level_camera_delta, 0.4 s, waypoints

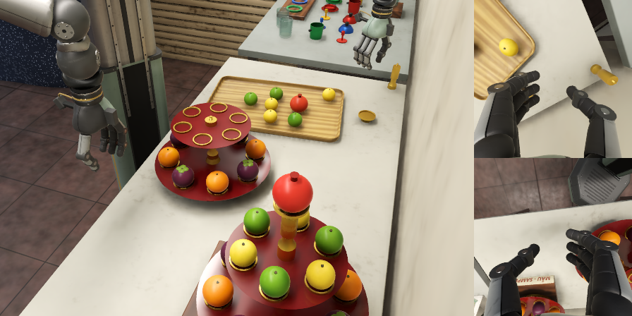R -296 600 746, 0 100 1, 37 0 93, 44, tips 0 -31 145, 23 29 146, 0 30 146, -23 29 146. L 435 643 1293, 0 100 -1, 86 1 51, 44, tips 0 32 145, 23 -30 147, 0 -30 147, -23 -30 147. Base. Camera 1585, 0 63 78, 100 0 0

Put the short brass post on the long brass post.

R500500500500500500501t500500500i500500500m500500500r500500500 L543506526500448501501t500500500i500499500m500500500r500500500 B500500500
